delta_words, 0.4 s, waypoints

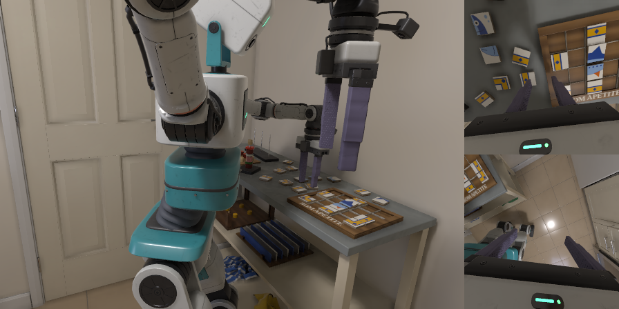R 178 114 475, 0 100 0, -9 0 -100, 128. L 304 376 1051, -1 100 -2, 47 -1 -88, 54. Base. Camera 433, 1 26 97, 100 -4 0

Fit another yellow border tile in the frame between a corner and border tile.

R right 0 tipaway 0 L left 20 down 23 away 37 tipaway 1 B500500500
